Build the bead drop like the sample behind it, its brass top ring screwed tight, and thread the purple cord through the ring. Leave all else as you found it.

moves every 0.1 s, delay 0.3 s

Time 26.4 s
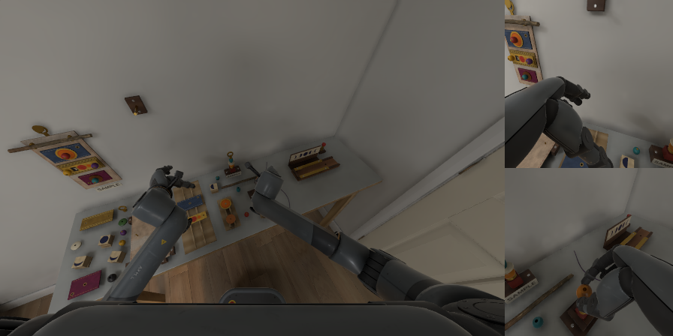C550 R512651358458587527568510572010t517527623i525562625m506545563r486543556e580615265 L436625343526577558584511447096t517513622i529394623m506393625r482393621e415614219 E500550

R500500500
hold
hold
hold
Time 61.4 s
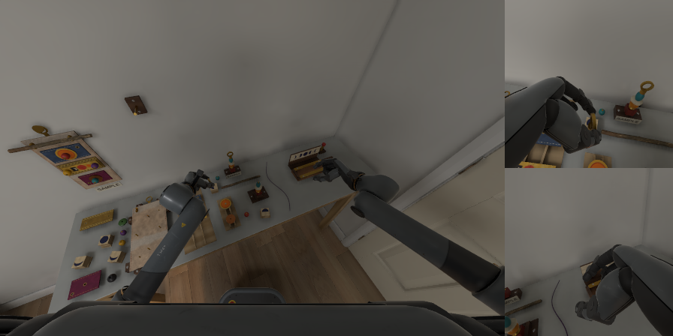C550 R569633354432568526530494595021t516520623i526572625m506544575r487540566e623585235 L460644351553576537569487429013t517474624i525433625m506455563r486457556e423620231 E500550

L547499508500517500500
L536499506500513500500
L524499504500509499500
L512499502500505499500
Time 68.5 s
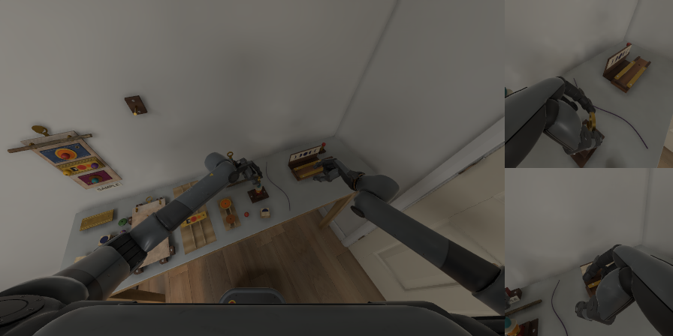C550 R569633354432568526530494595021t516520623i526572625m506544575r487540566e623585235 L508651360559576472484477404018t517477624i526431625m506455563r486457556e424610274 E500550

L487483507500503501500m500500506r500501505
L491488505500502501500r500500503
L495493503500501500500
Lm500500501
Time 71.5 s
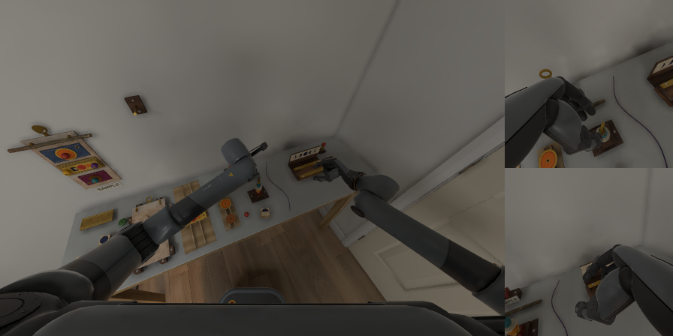C550 R569633354432568526530494595021t516520623i526572625m506544575r487540566e623585235 L504640361540591489539472412028t517477624i525433625m506431625r487460567e431608280 E500550

L506500497493485507500t500495499i500501499m500501499r500500499e519489516
L506501497492485507500t500499500i500498500m500499500r500500501e515485519
L505500498492485507500i500500499m500501500e515484519
L504500498492487506500t500497500i500502500m500503500r500500499e515485516
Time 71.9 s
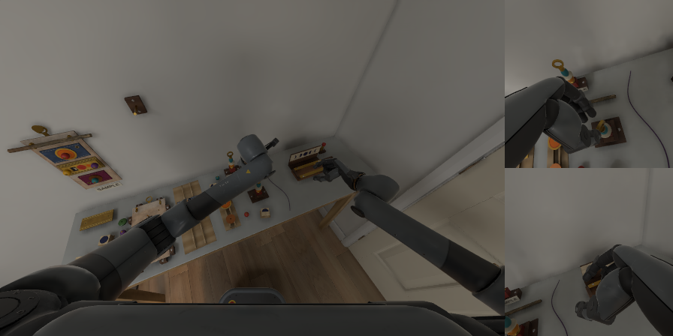C550 R569633354432568526530494595021t516520623i526572625m506544575r487540566e623585235 L506640360532594490561471426021t517473623i525436624m506435624r487460566e441607284 E500550

L504500498494490504500t501492498i500504499m500505499r500500497e512487512
L503500498496493503500i500504500e508491508
L501500499498496502500t500503501i500497501m500497501r500500502
Lt499506502
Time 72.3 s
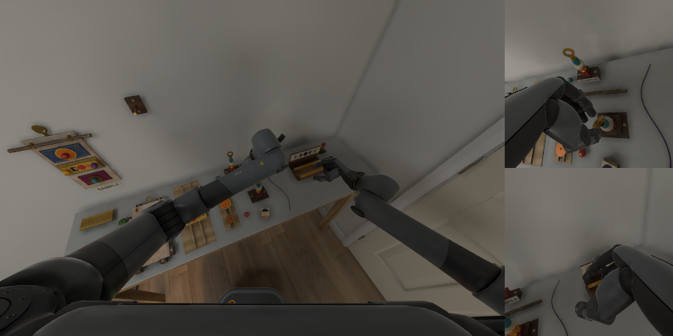C550 R569633354432568526530494595021t516520623i526572625m506544575r487540566e623585235 L508640359526596486578471444017t517470623i525437624m506437624r487460566e447601292 E500550

hold
L500499500
hold
hold
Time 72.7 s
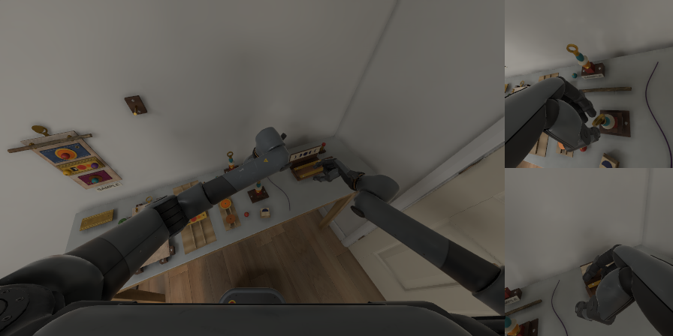C550 R569633354432568526530494595021t516520623i526572625m506544575r487540566e623585235 L508640359524596485581471450018t517470623i525436625m506436624r487460567e450598294 E500550

L498507503e495497503
L497514505500500499500e492494506
L497515504e493494505
L499512501e496496503
L500506500
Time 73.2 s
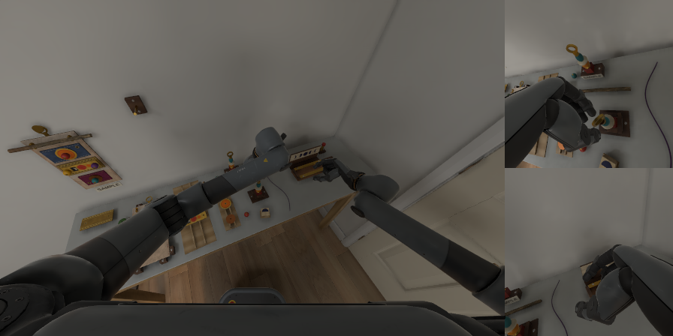C550 R569633354432568526530494595021t516520623i526572625m506544575r487540566e623585235 L508641359524596485581471449020t517472624i525435625m506435625r487460567e449598294 E500550

hold
hold
hold
L499500500500501500500t500496500i500503500m500503500
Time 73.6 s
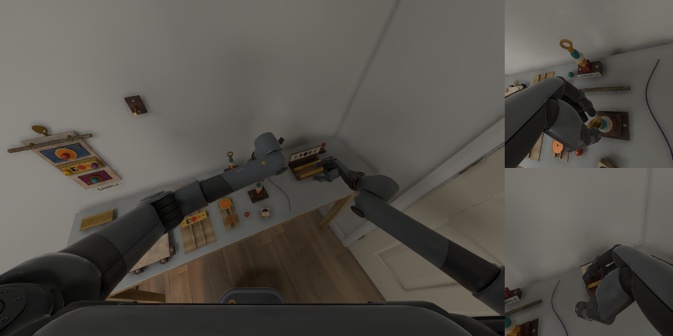C550 R569633354432568526530494595021t516520623i526572625m506544575r487540566e623585235 L508646360525596485581471449020t517472624i525435625m506435625r487460567e447596296 E500550

L500500500500503500500t500494500i500505500m500505500
L500500500500503500500i500505500m500505500
L500499500500504500500t500495500i499505500m500505500
L500500500500505500500t500495500i499505500m500505500
L500500500500508500500t500495500i499506500m500505500
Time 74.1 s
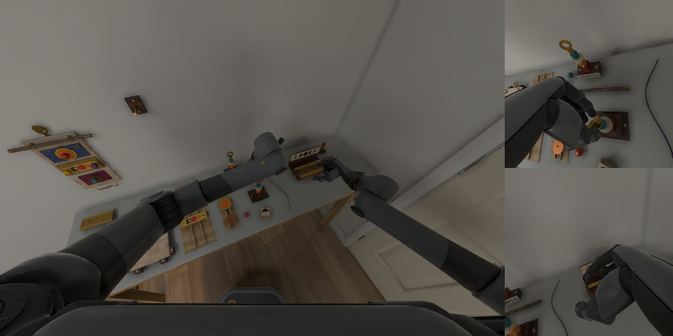C550 R569633354432568526530494595021t516520623i526572625m506544575r487540566e623585235 L507646361525596484580471448015t517469624i525437625m506437625r487460567e447596296 E500550

L501500501500516500500t500500499i500501500m500506500
L501500501500526500500t500498499i500502499m500503500
L501500501501538500500t501491497i500505498m500502498r500500499
L502500501501546500500t502483495i499509497m500504497r500500497e476489505
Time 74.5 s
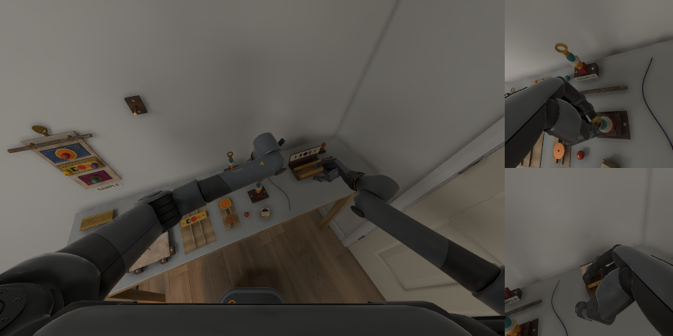C550 R569633354432568526530494595021t516520623i526572625m506544575r487540566e623585235 L507646361523596482576471442005t517464624i524442625m506444625r487460567e445596296 E500550

L502499501501550500500t502479493i499511496m500507496
L502499501501551499500t502482493r500500497
L503499500501551499500i499511496m500508496r500500497
L503499499501551499500r500500497
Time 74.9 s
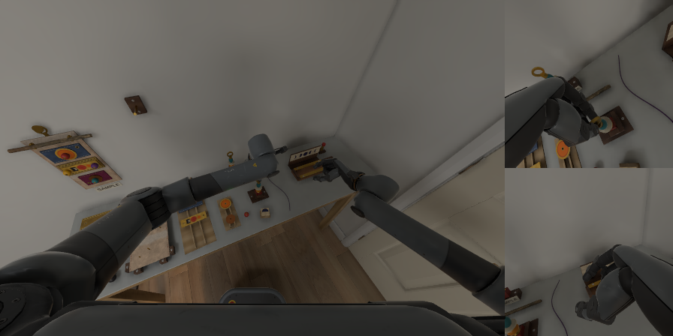C550 R569633354432568526530494595021t516520623i526572625m506544575r487540566e623585235 L508646361511596473536471412002t517463623i524443625m506446624r487460566e438593298 E500550

L503499499501551499500r500500497e491484508
L503500499501551500500
L502500499501551500500m500507496r500500497
L502500498501551500500
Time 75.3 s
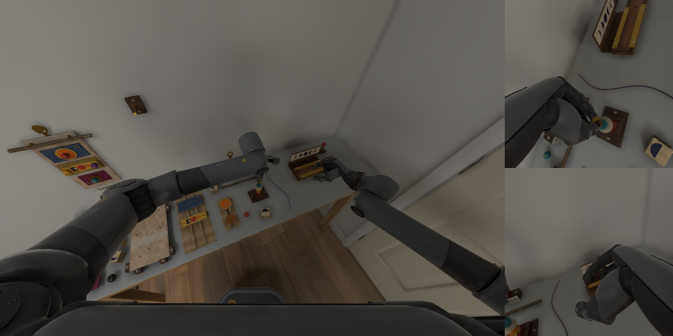C550 R569633354432568526530494595021t516520623i526572625m506544575r487540566e623585235 L508646361489596472466470411000t517462623i524443625m506446624r487460562e431587300 E500550

L501500498501552499500
L501500497501552500500r500499498
L501500497501551500500
L501500497501550500500
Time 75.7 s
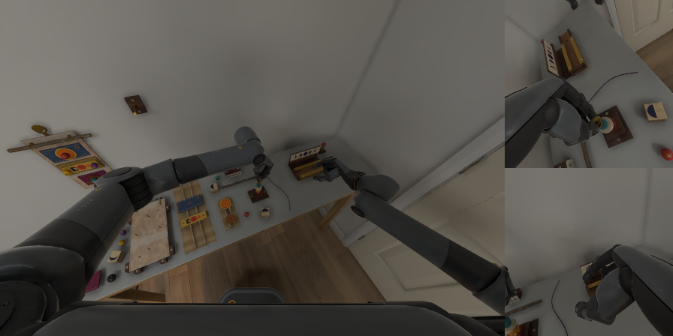C550 R569633354432568526530494595021t516520623i526572625m506544575r487540566e623584235 L509646361473595488414470459000t517462623i524444625m506446623r487460559e431581303 E500550

L500500498500542500500t501483494m500506497r500498499
L499500498500532500500
L499500499501518500500
hold
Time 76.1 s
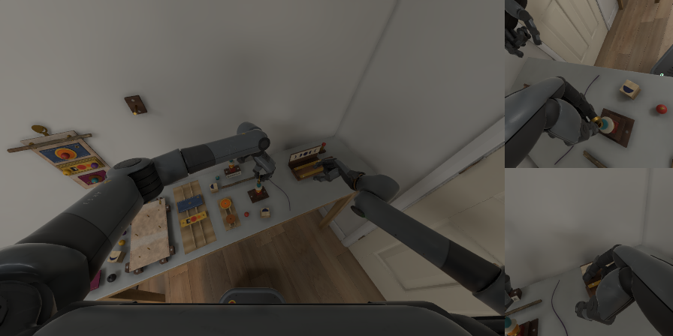C550 R569633354432568526530494595021t516520623i526572625m506544575r487540566e623584235 L509646361472596509409471530000t517462623i524444625m506446623r487459557e439577307 E500550

hold
hold
hold
hold
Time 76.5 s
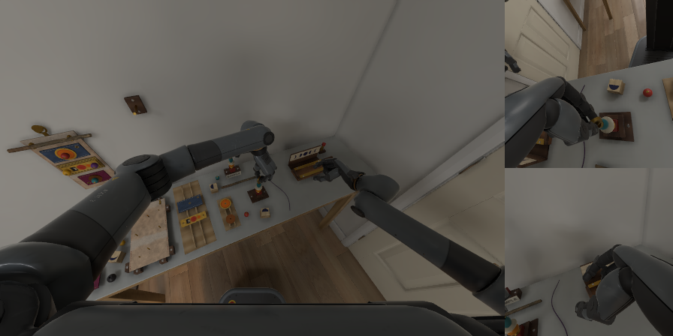C550 R569633354432568526530494595021t516520623i526572625m506544575r487540566e623584235 L509645361477596517422471555000t516462623i524445625m506446623r486457556e443576308 E500550

hold
hold
L499501500
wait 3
L500500501500499501500t501491497i500505498m500503498
L500500501500498501500t500499500i500501500m500501500
L500500500500496500500t500501500i500499500m500499500
L500500500500494500500t500501500i500498500m500499500
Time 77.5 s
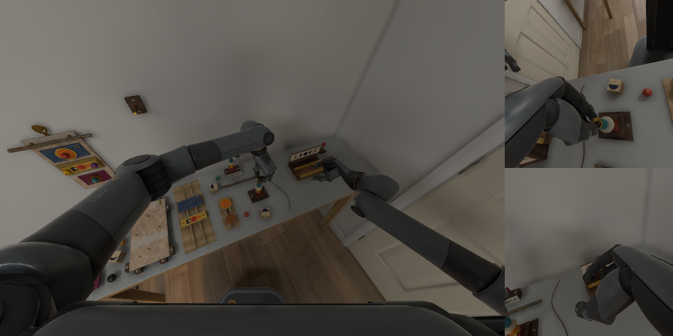C550 R569633354432568526530494595021t516520623i526572625m506544575r487540566e623584235 L509646361477596517422471555000t516462623i524445625m506446623r486457556e443576308 E500550

L500498501499485500500t500501500i500497500m500498500
L500495502499475500500t500502500i500497500m500497500e487499498
L500493502500463500500t501508499i501493500m500491500r500501504e480500497
L500492502499453500500m500490500r500503506e478502495
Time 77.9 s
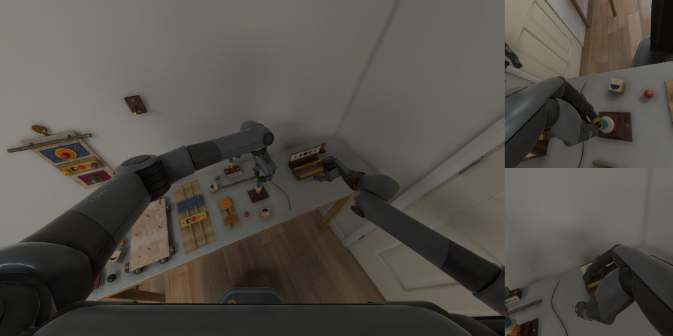C550 R569633354432568526530494595021t516520623i526572625m506544575r487540566e623584235 L509646361475596515419470550004t516465624i524443625m506444624r486457556e442576307 E500550

L499494502499449499500t500505500m500494501r500502507
L499495502499448499500i500498500r500501506
L498498501499448500500i500499500r500500504
L498499502499448500500t500499500m500501500r500500503
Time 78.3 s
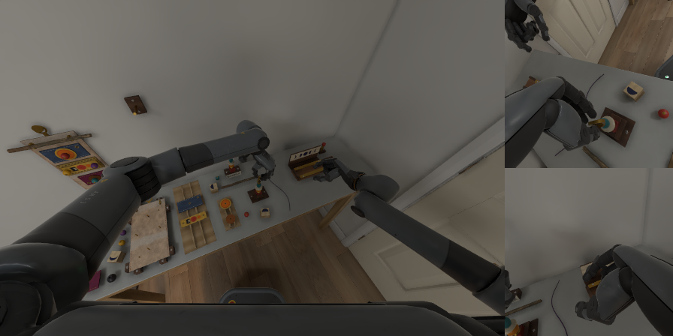C550 R569633354432568526530494595021t516520623i526572625m506544575r487540566e623584235 L509643361470595501405470503017t517470623i525437625m506436624r487458559e435577306 E500550

L498500501499448500500
L497499501499447500500
L497500500499448500500
L498501500499448500500e511511496
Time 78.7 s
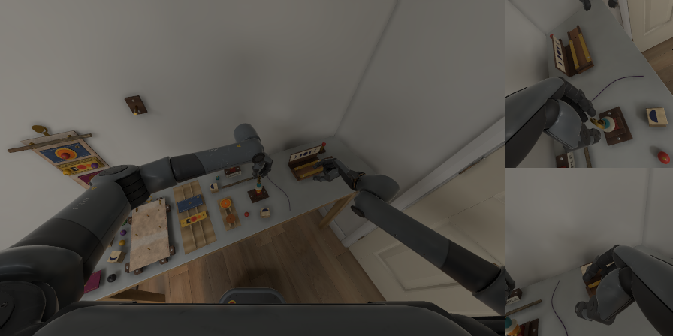C550 R569633354432568526530494595021t516520623i526572625m506544575r487540566e623585235 L508642361478596480429470436020t516472624i525435625m506435625r487460566e429581303 E500550

L498502500499448500500
L498503499498448500500
L498506498498448500500
L498507498499449501500e526511497
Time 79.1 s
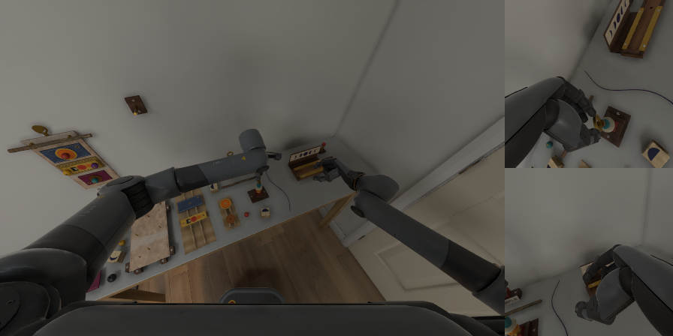C550 R569633354432568526530494595021t516520623i526572625m506544575r487540566e623585235 L508642361498596471494471405020t516471624i525435625m506435625r487460566e432587300 E500550

L499507498499457501500
L500506498499468500500
L500505499499483500500
hold
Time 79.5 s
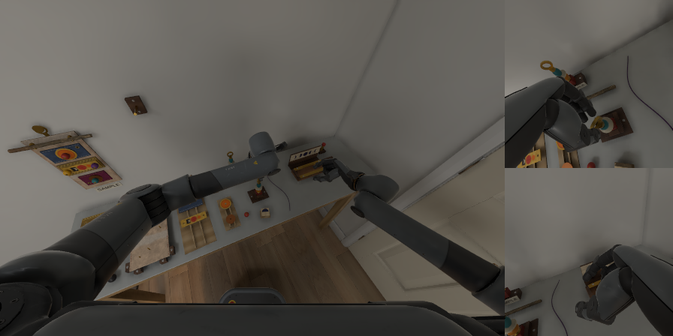C550 R569633354432568526530494595021t516520623i526572625m506544575r487540566e623585235 L507644361519596478562471427020t516471624i525435625m506435625r487460566e441592298 E500550

L499500500500499501500
hold
hold
L501499500500502500500t500497500i500503500m500503500
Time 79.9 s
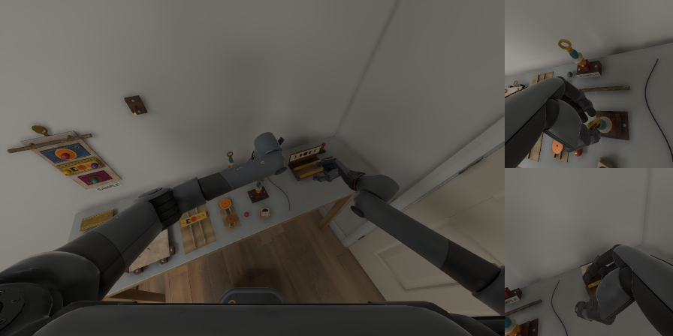C550 R569633354432568526530494595021t516520623i526572625m506544575r487540566e623585235 L507646361525596484581470449020t516471624i525435625m506435625r487460566e446594297 E500550

L501499499500503499500t500495500i500505500m500505500
L500499499500503499500m500505500
L500500500500503500500t500496500i500505500m500505500
L500500501500505500500t500496500i500505500m500505500
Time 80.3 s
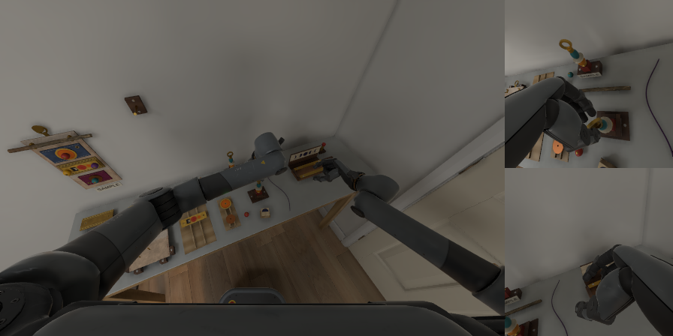C550 R569633354432568526530494595021t516520623i526572625m506544575r487540566e623585235 L508646361524596484581471449019t517471624i525436625m506436625r487460566e446594297 E500550

L500500501500509500500t500496500i500505500m500506500
L500500501501516500500t500496500i499506500m500506500
L501500500501525500500t500499499i500502499m500501499
L501500501501537500500t501492497i500504498m500502498r500500499e480491504
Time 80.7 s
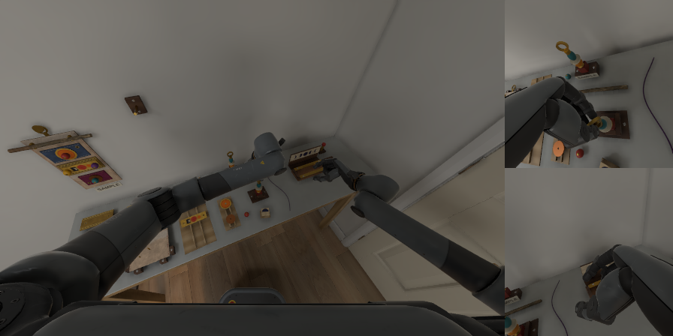C550 R569633354432568526530494595021t516520623i526572625m506544575r487540566e623585235 L508646361524596483578470444007t517465624i525442625m506442625r487460566e445594297 E500550

L502500501501547500500t502485495i499507497m500504497r500500497
L502500501501551499500t502481493i499509496m500507496
L503499500501551499500t502483494r500500497
L503499500501551500500i499510496m500507496r500500497e484485506
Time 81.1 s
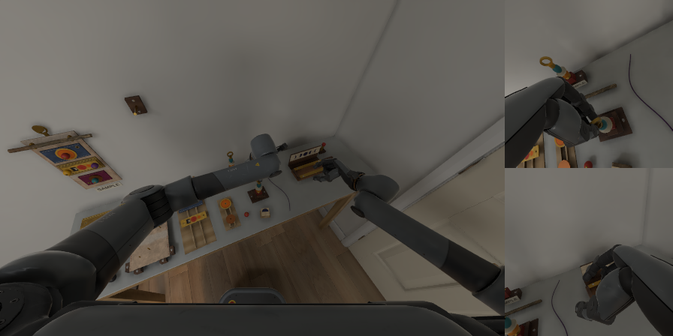C550 R569633354432568526530494595021t516520623i526572625m506544575r487540566e623585235 L508646361516596476552471420003t517465623i524444625m506446624r487460566e440592298 E500550

L503499500501551500500m500507497
L503499499501551499500r500500497
L503499498501551499500
L502500498501552500500r500500497
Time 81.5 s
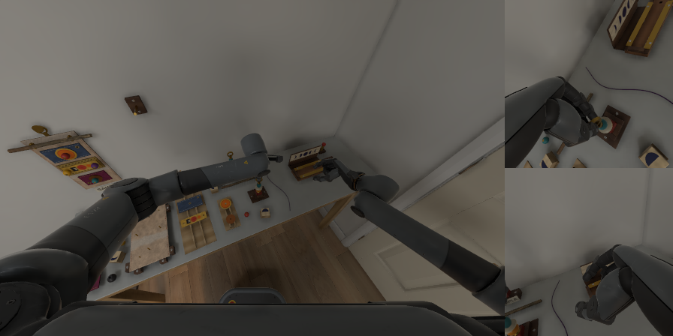C550 R569633354432568526530494595021t516520623i526572625m506544575r487540566e623585235 L508646361494596471483471406001t517462623i524444624m506446623r487459562e432586300 E500550

L502500498501551500500
L502500498501551500500
L501499498501552500500t501483494r500499499
L500500498501551500500
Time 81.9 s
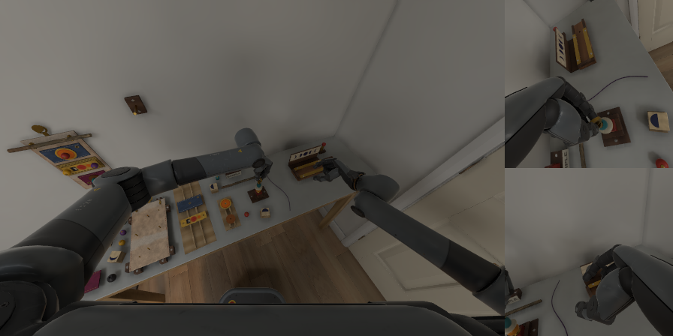C550 R569633354432568526530494595021t516520623i526572625m506544575r487540566e623584235 L509646361476596483422471444001t517463623i524444624m506447624r487459559e430581303 E500550

L500500497501550500500
L500500497501542500500r500499499
L500500498500532500500
L499500499500517500500
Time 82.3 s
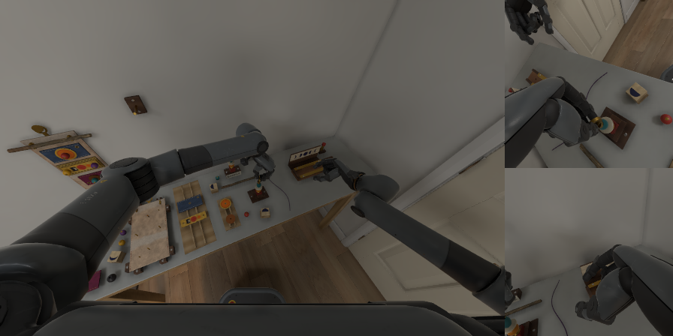C550 R569633354432568526530494595021t516520623i526572625m506544575r487540566e623585235 L509646361471596504405471513000t517462623i524444624m506447624r487459558e437577306 E500550

L499500500500506500500
hold
L500500500
Lt501487496i499507498m500505498
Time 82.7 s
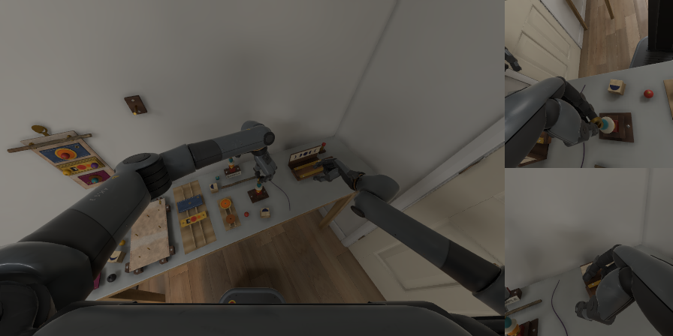C550 R569633354432568526530494595021t516520623i526572625m506544575r487540566e623585235 L509646360476596516421471555000t516462623i524445624m506447624r487458557e443575308 E500550

L500500500500498500500t500496499i500502499m500502499
L500500500500496500500t500501500i500499500m500499500
L500500501500494500500t500501500i500498500m500499500
L500500501500491500500t500501500i500498500m500498500e495497500
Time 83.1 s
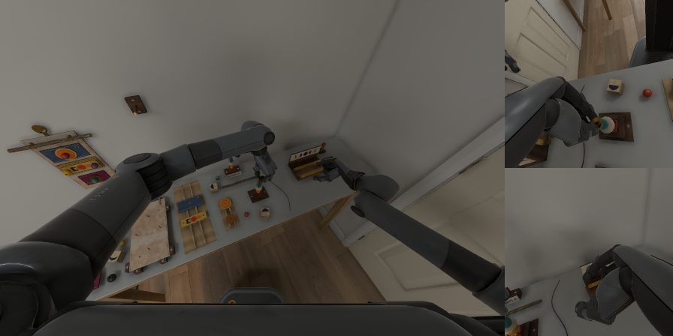C550 R569633354432568526530494595021t516520623i526572625m506544575r487540566e623585235 L509646361477596516422471555001t516463623i524444625m506446624r486458557e443575308 E500550

L499497501500482501500t500502500i500497500m500498500
L500494501500471501500t500505500i501494500m500493500r500501502
L500493502499458500500t501507500i501493500m500491500r500501505
L499493503499448499500t501505500r500502506
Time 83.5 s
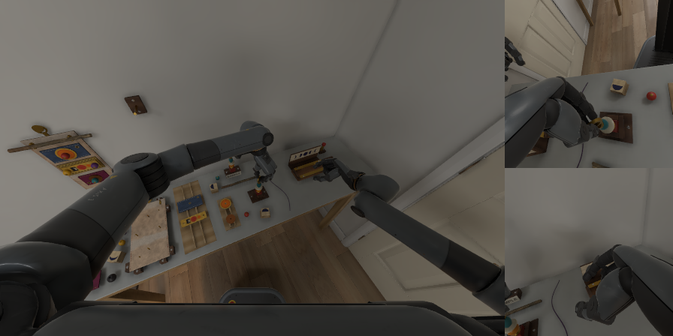C550 R569633354432568526530494595021t516520623i526572625m506544575r487540566e623585235 L509646361475596514416471545005t516465624i524442624m506444624r486458557e442575308 E500550

L498494503499442500500r500501506
L498496502498441500500r500501505
L498498501498441499500
L498499501499441500500r500500502e494510493
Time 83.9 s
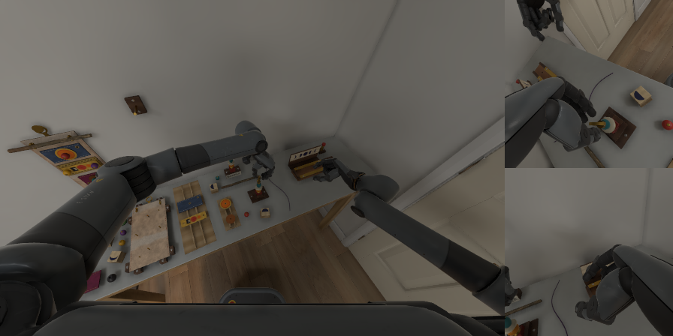C550 R569633354432568526530494595021t516520623i526572625m506544575r487540566e623585235 L509643361471596495406471484019t517471624i525436624m506435624r487460562e434576306 E500550

L497500501499441500500
L497500501499441500500
L497502500498441500500
L498503499498441500500e519514497
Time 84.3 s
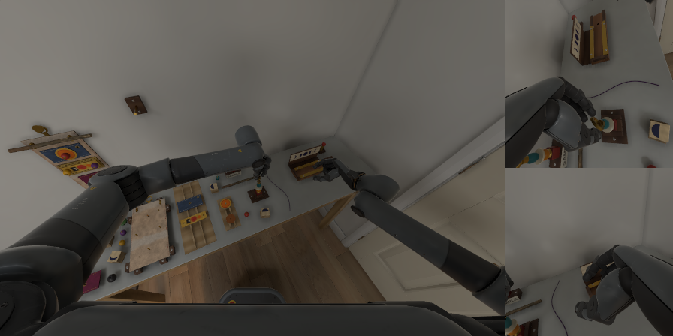C550 R569633354432568526530494595021t516520623i526572625m506544575r487540566e623585235 L508642361485596474452471417020t517472624i525435624m506435624r487460566e429580303 E500550

L498505499499440501500
L498507498498442501500
L498508497498452501500
L499508498499464501500e520507497
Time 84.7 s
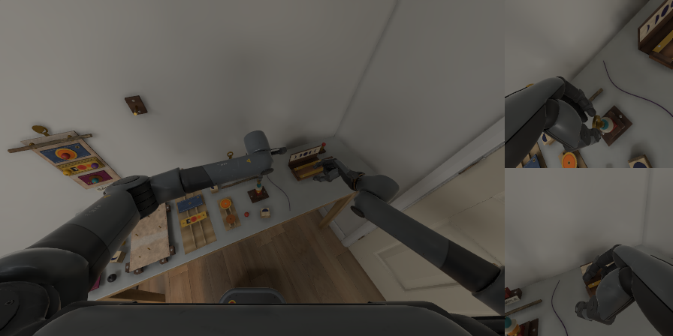C550 R569633354432568526530494595021t516520623i526572625m506544575r487540566e623585235 L508643361511595472532470410020t517472624i525435624m506435624r487460566e434587301 E500550

L500505499499480501500
L500501499
L499500499500499500500
hold
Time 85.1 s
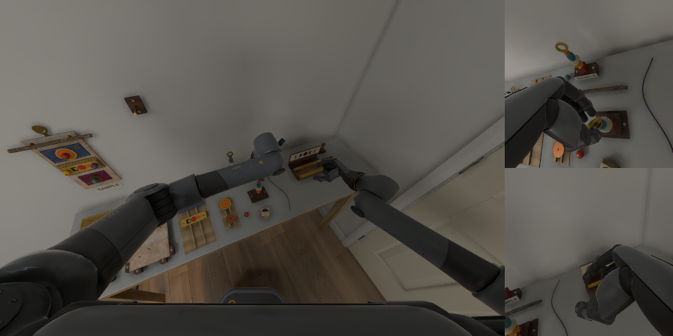C550 R569633354432568526530494595021t516520623i526572625m506544575r487540566e623585235 L508646361525596484580471447020t517472624i525435624m506435624r487460566e443592299 E500550

L500500500
Lt500497500i500502500m500502500
L501499501500501500500t500495500i500504500m500504500
L500499501500502500500t500495500m500504500
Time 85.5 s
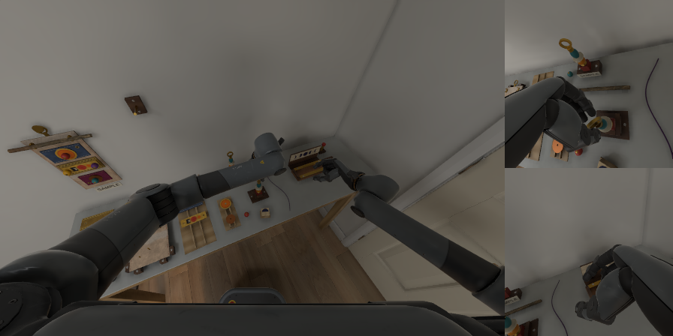C550 R569633354432568526530494595021t516520623i526572625m506544575r487540566e623585235 L508646361525596484581471449020t517472624i525435624m506435624r487460566e445592299 E500550

L500500500500503500500t500495500i500504500m500504500
L500500500500504500500t500496500i500504500m500504500
L500500500500506500500t500496500i500504500m500504500
L500500500500509500500t500495500i500505500m500504500
L500500500501516500500t499500500i500500501m500505500
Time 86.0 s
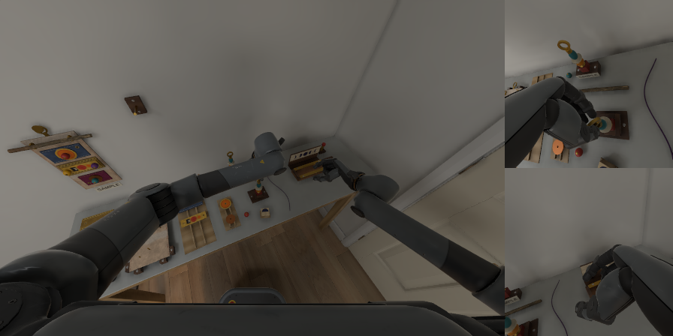C550 R569633354432568526530494595021t516520623i526572625m506544575r487540566e623585235 L508646361525596484580470447011t517466624i525439624m506439624r487460566e444592299 E500550

L501500501501525500500i500499500
L501500501501537500500t500501499m500505500
L502500501501546500500t501491498i499506498m500501499e478488505
L502500501501550500500t502484495i499510497m500503497r500500497
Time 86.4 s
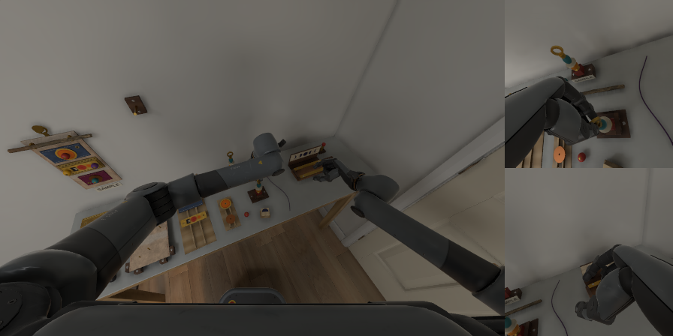C550 R569633354432568526530494595021t516520623i526572625m506544575r487540566e623585235 L508646361522596480571471436004t517464624i524442625m506444624r487460566e442591299 E500550

L503499501501551499500t502479493i499512496m500505496
L503500500501551499500m500507496r500500497
L503499499501551499500r500500497
L503499499501551500500r500500497e494484507
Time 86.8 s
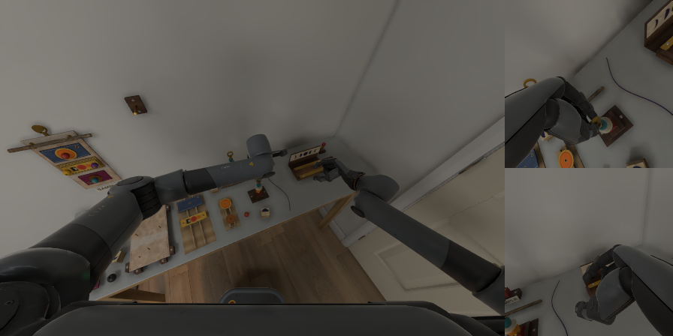C550 R569633354432568526530494595021t516520623i526572625m506544575r487540566e623584235 L508646361505596472519471406002t517463624i524442625m506446624r487460566e434587301 E500550

L502500499501552500500r500500497
L502500499501552500500
L502500498501551500500r500499497
L502500497501551500500
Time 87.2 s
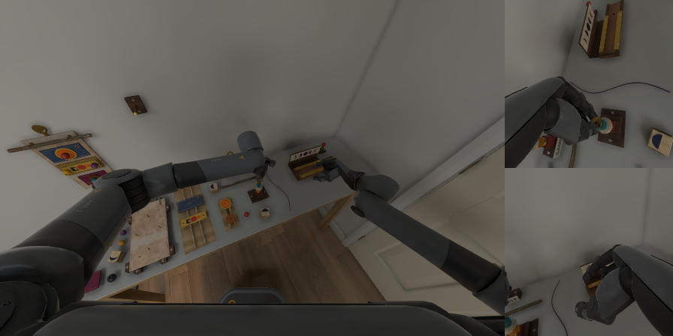C550 R569633354432568526530494595021t516520623i526572625m506544575r487540566e623584235 L509646361484596475449471419000t517462623i524443625m506446623r487460561e430581303 E500550

L501500498501551500500
L501500498501551500500r500499499
L500500498501549500500
L500500498501542500500
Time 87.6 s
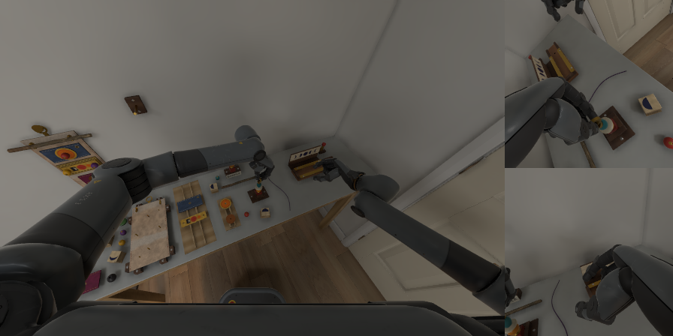C550 R569633354432568526530494595021t516520623i526572625m506544575r487540566e623584235 L509646361471596493407471477000t517462623i524443625m506446623r487459558e432576306 E500550

L499501498500532500500
L499500499500518500500
hold
hold
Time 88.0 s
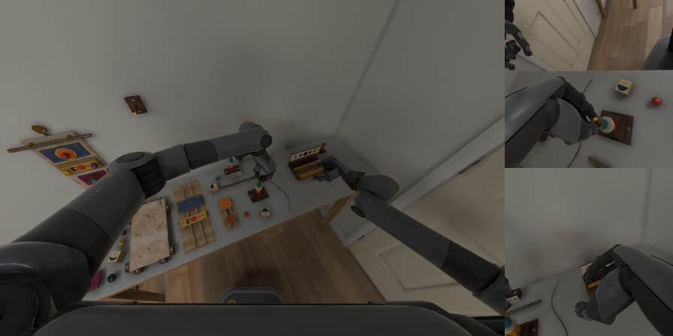C550 R569633354432568526530494595021t516520623i526572625m506544575r487540566e623585235 L509646361474596513414471542000t517462623i524443625m506446623r487458557e441574308 E500550

hold
L500501500500499501500t501491497i500505498m500504498
L500501500500498501500t501500500i500501500m500501500
L500500500500496500500t500501500i500499500m500499500
